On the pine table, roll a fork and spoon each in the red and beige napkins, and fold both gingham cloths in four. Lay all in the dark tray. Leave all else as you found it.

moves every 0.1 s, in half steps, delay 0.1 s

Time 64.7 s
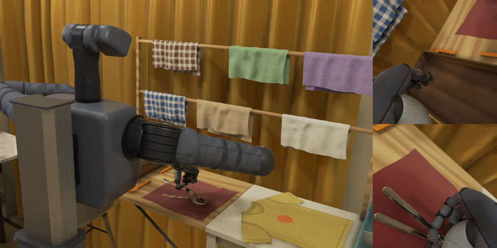C517 R503662569500600500552500585000t519536607i519553607m507544564r490542558l479541552e560606507 L421630624500600500407500464096t515512623i521394624m504394625r487393622l472396602e326575583

R502512499
R502518499500496500500
R503522497500494500500
R503522497500494500500
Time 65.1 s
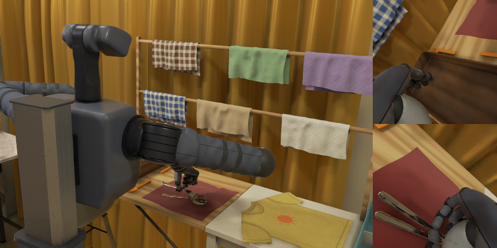C517 R504664569500600500551500586000t518536607i519553608m507544564r490542558l479541552e560607506 L421630624500600500407500464096t515512623i521394624m504394625r487393622l472396602e326575583

R502520499500496500500
R502518499502496499500e501500496
R502514499
R500510500500498500500
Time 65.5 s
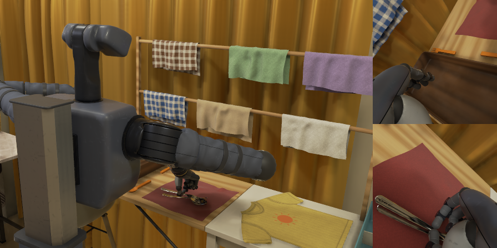C517 R504669569500600500547500588000t518536607i519553608m507544564r490542558l479541552e561608504 L421630624500600500407500464096t515512623i521394624m504394625r487393622l472396602e326575583

hold
hold
hold
Rt501503498i500498499
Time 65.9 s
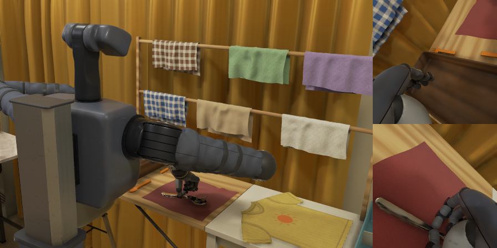C517 R504670569500600500547500588000t518536606i519553608m507544564r490542558l479541552e561608504 L421630624500600500407500464096t515512623i521394624m504394625r487393622l472396602e326575583

Rt500501500i500499500
Rt500499500i500501500
Rt500497500i500503500
Rt500496501i499504500
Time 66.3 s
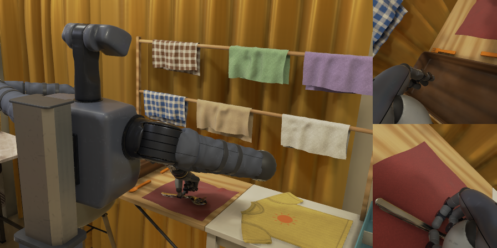C517 R504670569500600500547500588000t518536607i519553608m507544564r490542558l479541552e561608504 L421630624500600500407500464096t515512623i521394624m504394625r487393622l472396602e326575583

Rt500494500i499508500m500500502r500499501l500500501
Rt500491501i499511500m500499505r500500503l500499502
Rt500494500i499509500m500499507r500500504l501498505
Rt499497500i499506500m500499507r500499503l501499505
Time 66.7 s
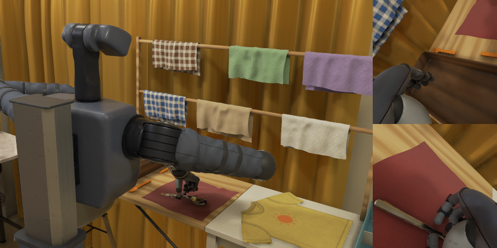C517 R504670569500600500547500588010t518528607i518563608m507544567r490542559l478541554e561608504 L421630624500600500407500464096t515512623i521394624m504394625r487393622l472396602e326575583

Rt500500499r500500502l500499504
Rm500500503r500500502l500500502
Rr500500502l500500502
Rr500500502
Rr500500502
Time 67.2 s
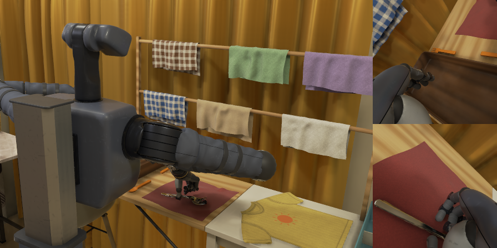C517 R504670569500600500547500588013t518527606i517567608m507543574r490541564l478539559e561608504 L421630624500600500407500464096t515512623i521394624m504394625r487393622l472396602e326575583

hold
Rr500499501
R502496499r500499501
R502492499
R499486498
R499480498
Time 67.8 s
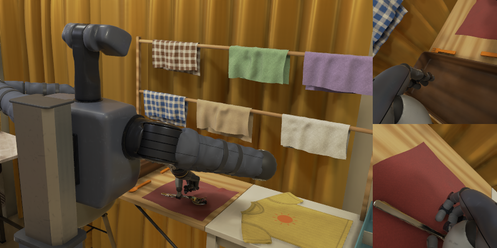C517 R504669569500600500547500588013t518527606i517567608m507543574r490540566l478539559e561608504 L421630624500600500407500464096t515512623i521394624m504394625r487393622l472396602e326575583

R502476499
R501474498
R501474498
R503476495
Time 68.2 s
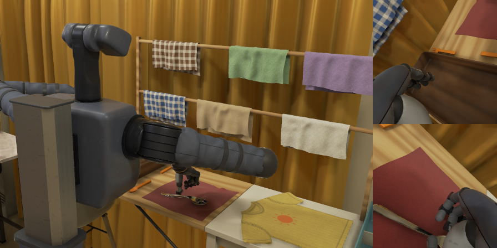C517 R505664568500600500547500588013t518527606i517567608m507543574r490540566l478539559e562606504 L421630624500600500407500464096t515512623i521394624m504394625r487393622l472396602e326575583

R507476489
R513476479500502500500
R521476465500504500500
R528476454500506500500e519476452
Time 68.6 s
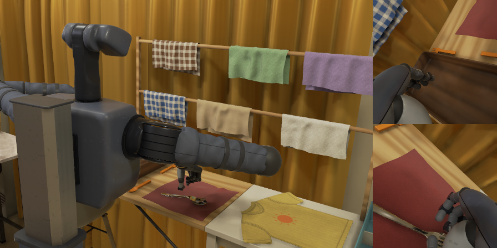C517 R507659565500600500548500588013t518527606i517567608m507543574r490540566l478539559e563603501 L421631624500600500407500464096t515512623i521394624m504394625r487393622l472396602e326575583

R529476451500508500500
R527480456500506500500
R520488471498504501500
R512494484
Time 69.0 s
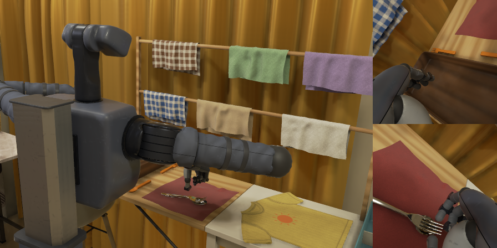C517 R513654555500600500552500586013t518527606i517567608m507543574r490540566l478539559e567599490 L421630624500600500407500464096t515512623i521394624m504394625r487393622l472396602e326575583

R507496494
hold
R500500500
hold
L500500500
R500502500
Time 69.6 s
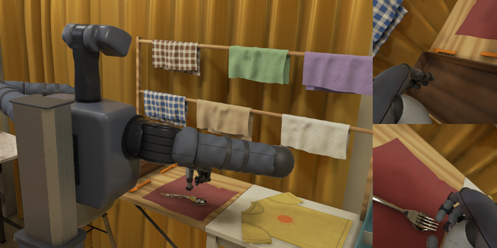C517 R514653553500600500552500585013t518527606i517567608m507543574r490540566l478539559e568598486 L421630624500600500407500464096t515512623i521394624m504394625r487393622l472396602e326575583

Re500494500 L500502500e501488502
Re498488501 Le502480501
Re498486501 Le503478503
Re498486499 Le503476503
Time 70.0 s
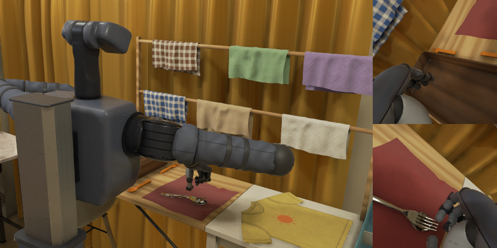C517 R514653554500600500552500585013t518527606i517567608m507543574r490540566l478539559e568596486 L421631624500600500407500464096t515512623i521394624m504394625r487393622l472396602e326573583

Re496484499 Le503472503
Re496480499 Le504470505
Re496478499 Le504468507
Re496478499 Le506464507
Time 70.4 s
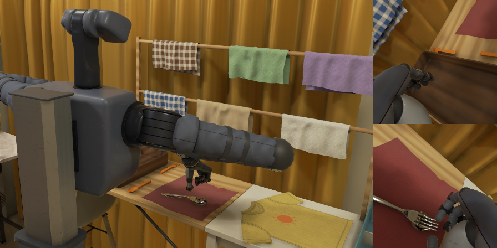C517 R514653554500600499552501585013t518527606i517567608m507543574r490540566l478539559e567593486 L421631624500600500407500464096t515512623i521394624m504394625r487393622l472396602e327567584

Re496478501 Le506464507
Re496480501 Le506468507
Re496480499 Le506472507
Re494480500 Le507468508
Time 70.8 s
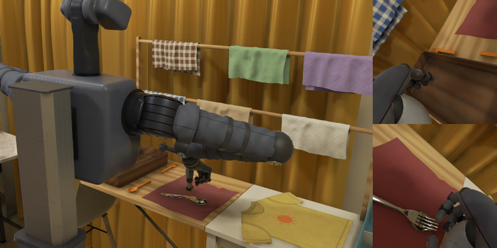C517 R514654553500600499552500585013t518527606i517567608m507543574r490540566l478539559e566588487 L421631624500600500407500464096t515512623i521394624m504394625r487393622l472396602e328559586

Re494480502 Le509470508
Re496484501 Le506476507
Re498488501 L500498500e506482505
R499498498 Le503486503
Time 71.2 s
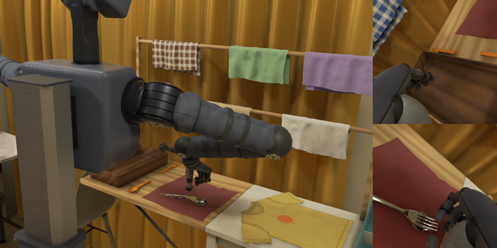C517 R514654553500600499552500585013t518527606i517567608m507543574r490540566l478539559e565584487 L421631624500600500407500464096t515512623i521394624m504394625r487393622l472396602e330553587

hold
hold
hold
hold
hold
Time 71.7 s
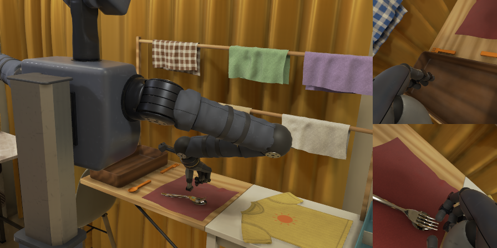C517 R514653553500600499552500585013t518527606i517567608m507543574r490540566l478539559e564582487 L421631624500600500407500464096t515512623i521394624m504394625r487393622l472396602e330551588

Rt500498504i500503505m499500504
Rt500489513i500514515m499504521
Rt501475518i502528517m498525543
Rt500467513i504532511m500550545
Rt498472505i506524502m500558530
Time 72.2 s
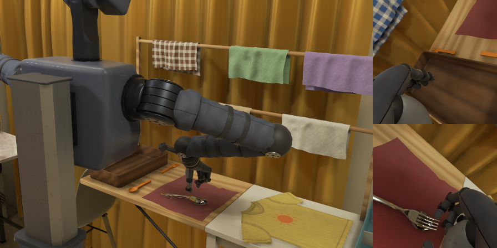C517 R514653553500600500552500585033t518517619i517582622m505547596r490540566l478539559e564582487 L421631624500600500407500464096t515512623i521394624m504394625r487393622l472396602e330551588

Rt497484499i505511499m502535510
Rt498493498i503503499m501520500
Rt499498499
hold
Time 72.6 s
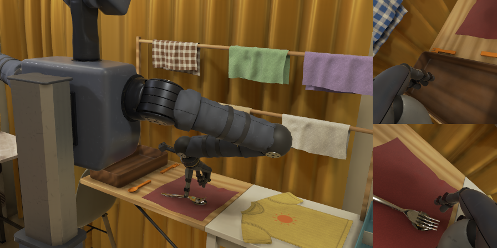C517 R514653553500600500552500585096t516489623i523605625m506601626r490540566l478539559e564582487 L421631624500600500407500464096t515512623i521394624m504394625r487393622l472396602e330551588

hold
Li501500500r500507501l500501500
Li502500500m501500500r500533498l502518507
Lm502500500r502562474l505549500
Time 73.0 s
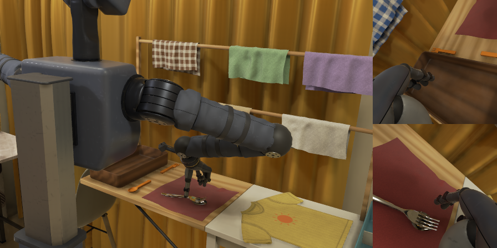C517 R514653553500600500552500585096t515488623i523605624m506606625r490540566l478539559e564582487 L421631624500600500407500464096t515512623i522394624m504394625r487397622l472397603e330551588

Li502500500r502556453l507563475
Lr503533451l505546453
Lr502508471l503518460
Ll500501479
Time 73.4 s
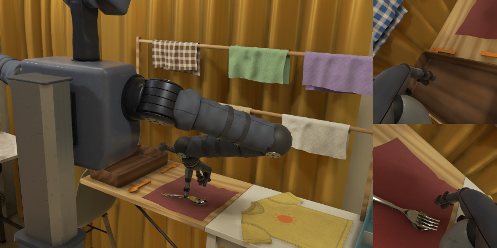C517 R514653553500600500552500585096t515488623i523605624m506606625r490540566l478539559e564582487 L420631624500600500407500464096t515512623i524395624m506394625r490460575l478463572e330551588

Ll501500496
Lr500499496l501499496
hold
Lr500500498l500500499
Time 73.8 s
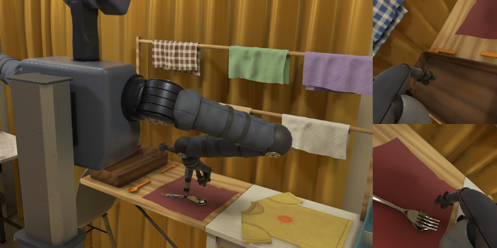C517 R514653553500600500552500585096t515488623i523605624m506606625r490540566l478539559e564582487 L421631624500600500407500464096t515512623i524395624m506394625r490460568l479461561e330551588

Lr500500499l500500499
hold
Ll500499500
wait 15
Rt500512501i500490501m500492500 L505500494500498500500t500494501i500510501m500507500
R501500498t500517501i500485501m500487500 L511502488500496500500t500488501i500515501m500512500
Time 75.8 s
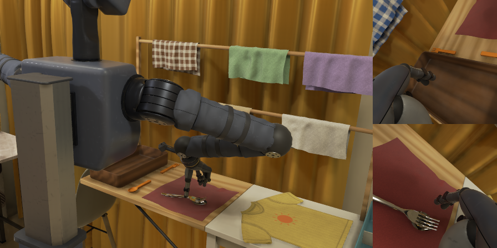C517 R514653553500600500552500585096t515488623i523605624m506606625r490540566l478539559e564582487 L421631624500600500407500464096t515512623i524395624m506394625r490460566l479461560e330551588

R503502495500502500500t500516501i500486500m500487500 L519504480500494500500i500514500m500512500e501512504
R503504491t500514500i500489500m500487500 L525506472500492500500t500487500i500511500m500512500
R503504489500502500500t500514500i500488500m500488500 L531510464500488500500t500487500i500512500m500512500
R503504489t500513500i500487500m500488500 L535512458500486500500t500486500i500513500m500512500
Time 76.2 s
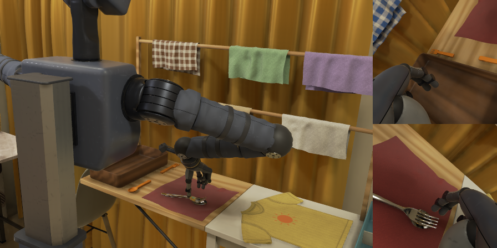C517 R514654552500600500553500585065t515508624i523588625m506590625r490540566l478539559e565582486 L425632619500600500409500458072t515497624i524413625m506409625r490460566l479461560e331553589

R505504488502502499500t500511500i500488500m500488500 L542512454500486500500t500487500i500512500m500512500
R504504486t500509500i500490500m500488500 L546514451500484500500t500489500i500510500m500512500
R504506484500502500500t500501500i500495500m500490500 L545516449500482500500t500490500i500505500m500511500
R506506486t500501500i500496500m500496500 L547516448500482500500t500498500i500504500m500505500
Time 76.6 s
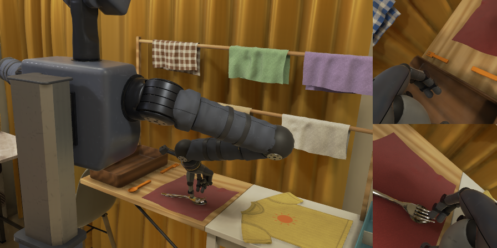C517 R515655549500600500554500584037t515521624i523573625m506575625r490540566l478539559e565582483 L435635608500600500414500448041t515482624i524427625m506424625r490460566l479461560e337556594

R504506486500502500500t500498500i500499500m500501500 L548516450500484500500t500498500m500504500e557524535
R504506486t500504500i500497500m500499500r500500499l501500499 L546516451500484500500t500501500i500501500m500501500e562526533
R504506486500502500500t500502500i500499500r500500501l501500500 L541518454500484500500t501491499i499504499m500505499r500500499l500500499e559532528
R503504489t500503500i500499500m500498500r501500500 L538518459500486500500t500497500i499500500m501500500r499500500e559532524
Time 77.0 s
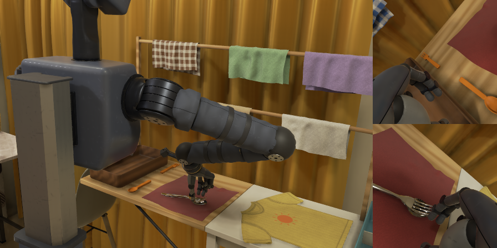C517 R516656546500600500555500583034t515522624i523570625m506572625r490540565l479539559e565582480 L445638597500600500422500438035t515480624i524430625m506429625r490460566l479461560e350562601

R501504489t500506499i500497499m500496499r500500498l500500498 L535520462500488500500t500493499i500503499m500504499r500500499e560532519
R501506489t500501500i500501500m501500500r500500501l500500501 L533522465500488500500t499502500i501498500m500498500r500499500e561534515
R501510489r500500501l500500501 L535528464500488500500r500499500l500500501e560542511
R501510489m500501501 L537532464500488500500t500503501i500498501e567544507
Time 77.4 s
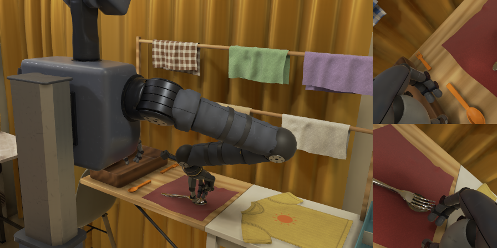C517 R517657544500600500556499583028t516526624i523569625m506569625r490540565l479539559e565582478 L453643589500600500428500430029t515475624i524431625m506431625r490460566l479461559e363570606

R500510487 L537536464500488500500e568546503
R501510489 L535538464500488500500r500501500e566548497
R501510489 L535538464500488500500e562548492
R501510489t500499500 L534538467500488500500e559548486
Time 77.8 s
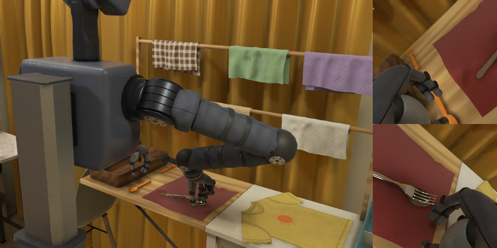C517 R517660541500600500556500583031t515524624i523570625m506570625r490540566l479539560e565583477 L461652581500600500435500424033t515477625i524430626m506429625r490460566l478461560e378580606

R501510489 L531536470500488500500e554544484
R501510489 L527534471502490499500e547538484
R500508494 L524528476502492499500
R498506494 L520524482500494500500
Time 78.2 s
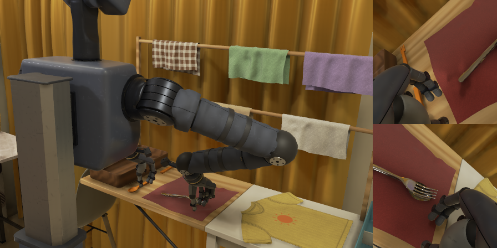C517 R517662539500600500556500583032t515523624i523570625m506570625r490540566l479539560e565583475 L467659574500600500442500419032t515477625i524430626m506429625r490460566l478461560e390590603

R499504496 L513518488500496500500
R499502498 L508510491
R499502498 L503504497500498500500
hold
